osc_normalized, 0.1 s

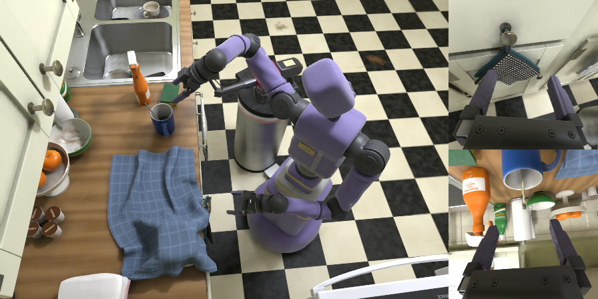R 305 -443 385, 50 -52 -70, 72 69 0, 68. L 375 -135 51, 41 -80 -44, -89 -45 0, 68. Camera 740 97 1155, -41 -31 -86, -64 77 2

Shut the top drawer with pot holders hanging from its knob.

done
